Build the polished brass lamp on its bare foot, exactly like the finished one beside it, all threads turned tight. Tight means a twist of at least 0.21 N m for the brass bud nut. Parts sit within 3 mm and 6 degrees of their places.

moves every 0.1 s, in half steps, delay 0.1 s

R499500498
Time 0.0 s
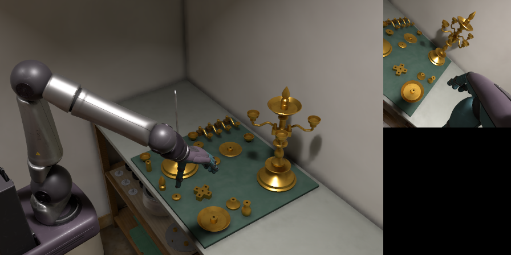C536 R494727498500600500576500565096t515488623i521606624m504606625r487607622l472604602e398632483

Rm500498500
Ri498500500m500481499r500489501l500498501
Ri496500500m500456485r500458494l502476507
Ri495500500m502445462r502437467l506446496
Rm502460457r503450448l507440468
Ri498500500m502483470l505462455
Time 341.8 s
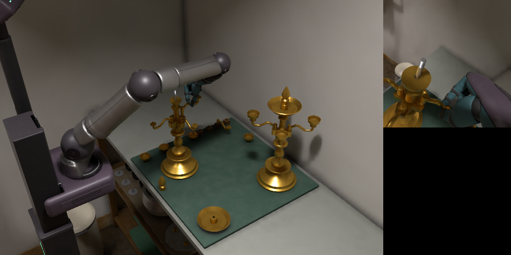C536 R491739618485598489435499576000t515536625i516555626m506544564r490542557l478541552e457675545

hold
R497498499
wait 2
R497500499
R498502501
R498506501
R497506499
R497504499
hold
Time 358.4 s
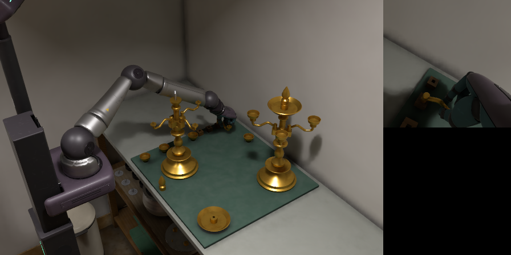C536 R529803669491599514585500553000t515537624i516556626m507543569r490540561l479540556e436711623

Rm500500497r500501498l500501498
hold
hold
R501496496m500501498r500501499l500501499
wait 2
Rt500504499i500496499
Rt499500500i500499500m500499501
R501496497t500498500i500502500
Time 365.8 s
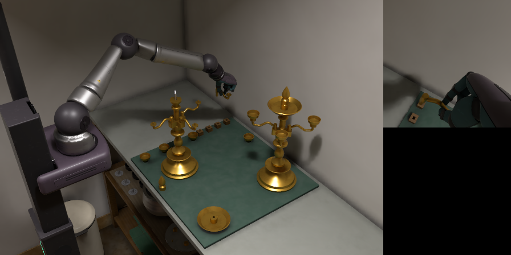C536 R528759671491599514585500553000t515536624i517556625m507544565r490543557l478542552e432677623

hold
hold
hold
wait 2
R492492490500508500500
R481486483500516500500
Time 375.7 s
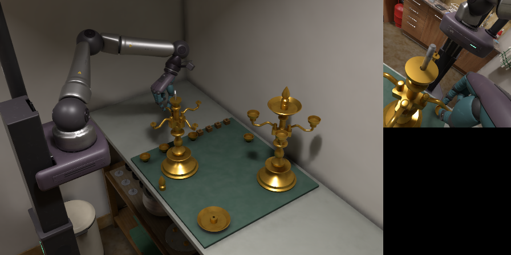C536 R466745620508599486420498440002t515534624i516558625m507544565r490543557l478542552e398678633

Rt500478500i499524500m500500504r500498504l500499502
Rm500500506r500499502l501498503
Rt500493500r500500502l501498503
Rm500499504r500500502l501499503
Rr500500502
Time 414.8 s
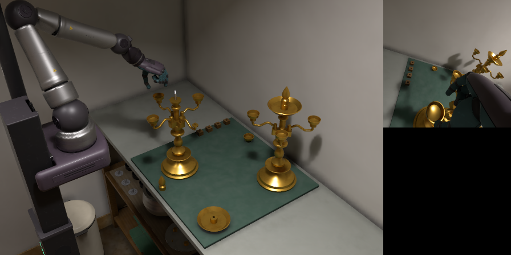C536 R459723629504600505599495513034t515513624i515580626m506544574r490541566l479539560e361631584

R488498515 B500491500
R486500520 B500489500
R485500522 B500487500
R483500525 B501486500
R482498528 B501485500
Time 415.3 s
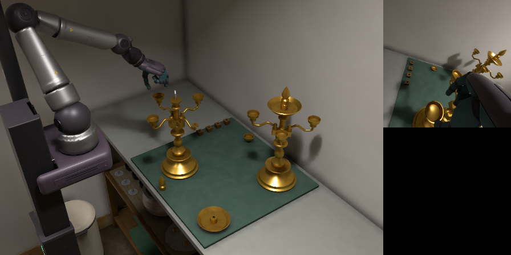C536 R459723628504600505599495513034t515513624i515580626m506544574r490541566l479539560e361633581

R479498531 B500484501
R478500533 B500483501
R475498532 B500483500
R478500533 B500484500
R478500533 B500484500
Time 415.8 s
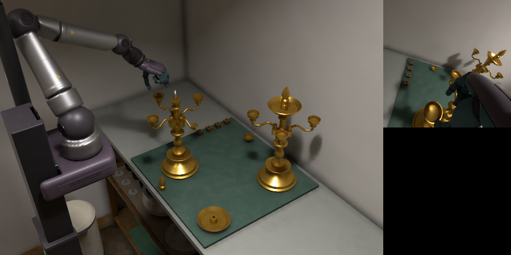C536 R460723627504600505599495513034t515513624i515580626m506544574r490541566l479539560e362635576

R478498533 B500485500
R480500528 B500485500
R482498526 B501487500
R483498523 B501488500
R487500522 B500490500
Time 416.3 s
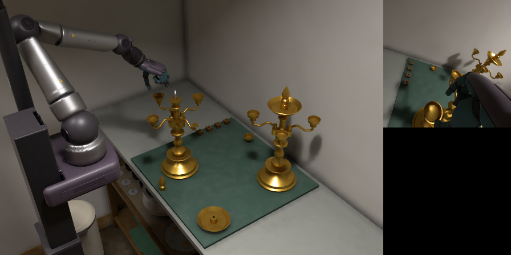C536 R460723627504600505599495513034t515513624i515580626m506544574r490541566l479539560e364638572

R488500519 B500491501
R489498512 B500493501
R493498509 B500495500
hold
hold
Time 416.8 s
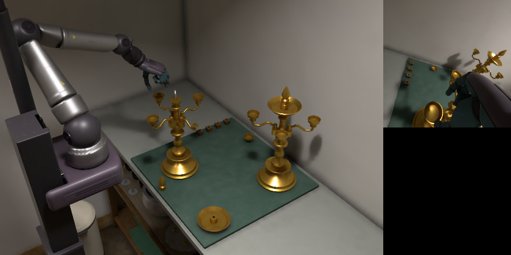C536 R459723628504600505599495513034t515513624i515580626m506544574r490541566l479539560e364640569

hold
hold
hold
R504500499t500499500i499501500
R513506512t500495500i499505500
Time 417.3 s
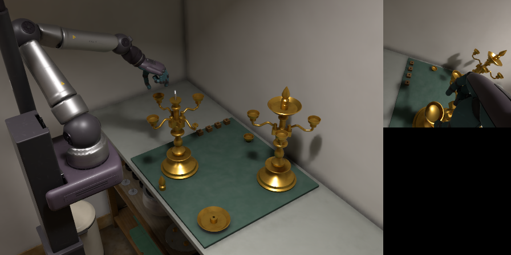C536 R459723628504600505599495513034t515513624i515580626m506544574r490541566l479539560e364640569

R528516530503498501500i500505500
R552528556505496502500
R576540575508496504500
R597550588510494503500
R611560592511494502500
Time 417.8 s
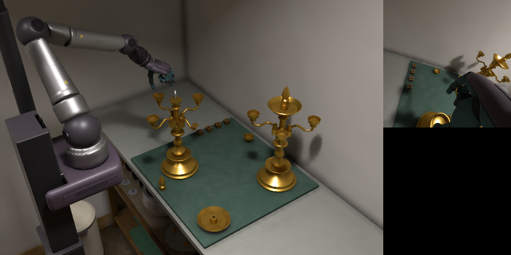C536 R465727636503600507599496515041t515509624i515585626m506544574r490541566l479539560e371642577

R624564585511492502500
R632568574514492504500
R642570553514492504500
R647572532514492504500
R650570504514492504500
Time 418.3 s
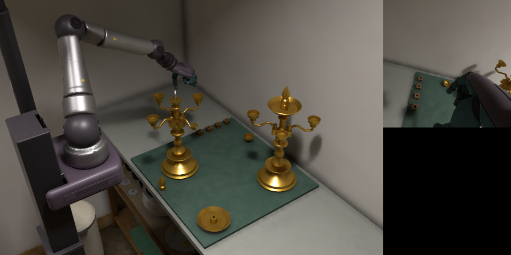C536 R492741653500599514598497520041t515509624i515585626m506544574r490541566l479539560e403649596

R649570479514492504500
R649570460512492504500
R648572451511494502500
R646578450511494502500
R643584453511494502500
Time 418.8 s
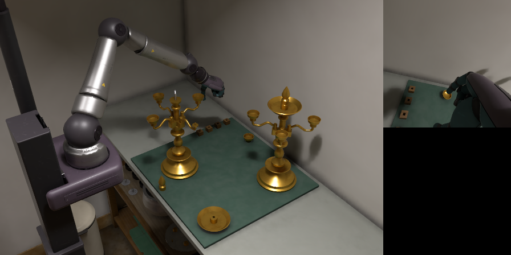C536 R518754651496598521597499524041t515509624i515585626m506544574r490541566l479539560e432652594

R638592459514494504500
R632600466514494504500
R625610470515494505500
R615616478512496504500
R593618488512496504500
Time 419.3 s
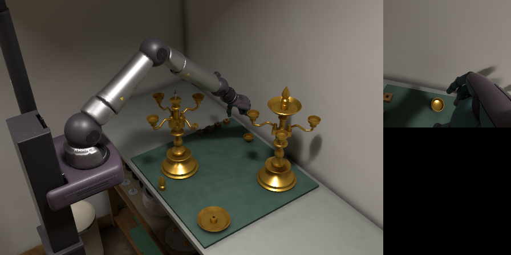C536 R545773644492596527596500529041t515509624i515585626m506544574r490541566l479539560e465668582

R566616500
R537600508
R515580514
R501550510502500499500
R498526505
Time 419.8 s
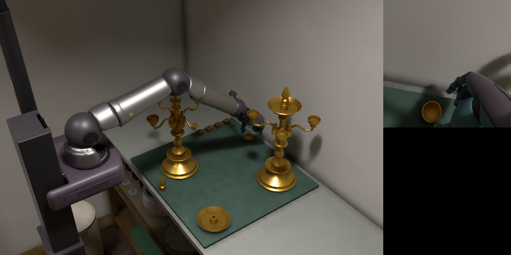C536 R558794644489594532595500530041t515509624i515585626m506544574r490541566l479539560e479693577

R498508501
hold
hold
hold
hold
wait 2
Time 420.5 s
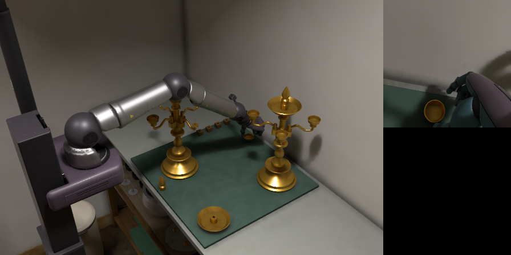C536 R558797646490594532595500530041t515509624i515585626m506544574r490541566l479539560e479696578

hold
R494512502
R494528506
R491540512
R494542513
R493538511
R494530508
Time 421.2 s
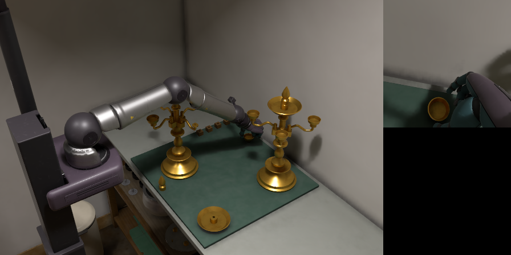C536 R557802647490594532595500530041t515509624i515585626m506544574r490541566l479539560e478701579

R495518504
hold
hold
hold
hold
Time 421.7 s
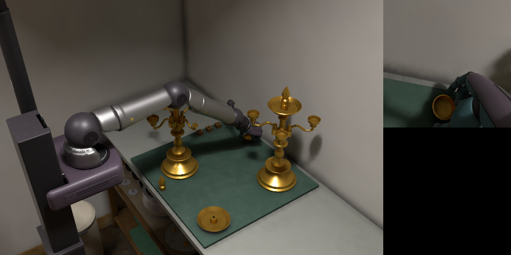C536 R556807649490594532595500530041t515509624i515585626m506544574r490541566l479539560e478706580

Rt500506500i500496500
hold
Ri500496500
Rt500504500i500495500
R499498498i500495500
Rt500503500i500495500
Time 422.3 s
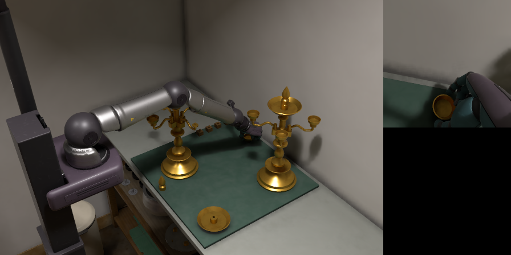C536 R556807649490594532595500530032t515515624i515580626m506544574r490541566l479539560e478706580

Rt501503500i500495500
Rt501504500i500495500
Rt500504500i500494500
Rt500502500i500497500
Rt500506499i500493499m500500498r500500498l500500498
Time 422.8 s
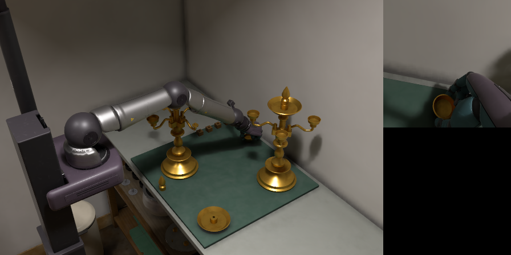C536 R556807649490594532595500530026t515518625i515574626m506544574r490541566l479539560e478706580

Rt501507499i501493498m500500497r500500497
Rt501509499i501491498m500500497l501500497
Rt500509499m500500497r500500497
Rm500500497r500500497l501500497
Rm500500497r500500497
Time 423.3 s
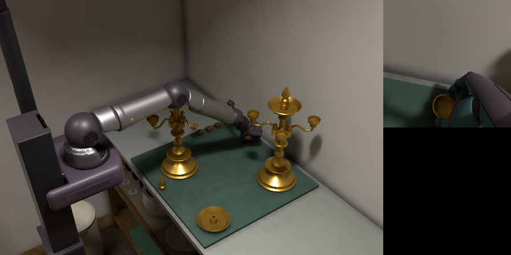C536 R556807649490594532595500530025t515518625i515573625m506544570r490540562l479539556e478706580

Rm500500497r500500497l500500498
hold
Rm500500497r500501498l500501499
hold
hold
R499494496m500501500r499501499l500501499
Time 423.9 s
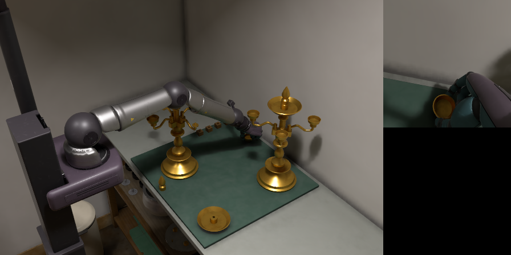C536 R556807649490594532595500530025t515518625i515573625m506544565r490541559l479540553e478706580

R499488496
R498472494
R495456493502498499500
R487432481502494499500
R473416465500490500500
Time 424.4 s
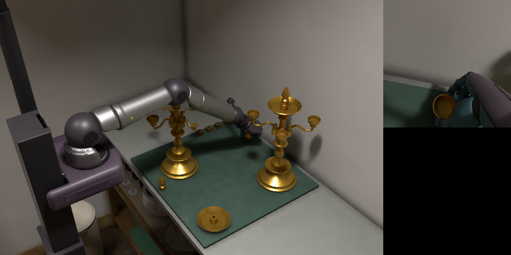C536 R556803648490594533595500531025t515518625i515573625m506545565r490542558l478541552e478703580

R453400445500482500500
R434392428501474502500
R420386418501468502500
R414382414501464502500
R412380413500464500500
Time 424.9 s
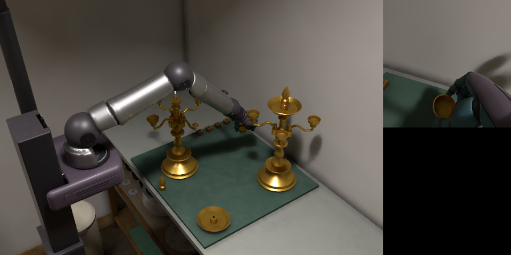C536 R546784637485594531590500543025t515518625i515573625m506545565r490542558l478541552e483678564

R413382410500464500500
R413382410500464500500e470398373
R415384409501464502500
R415384409501464502500
R414384407501464502500
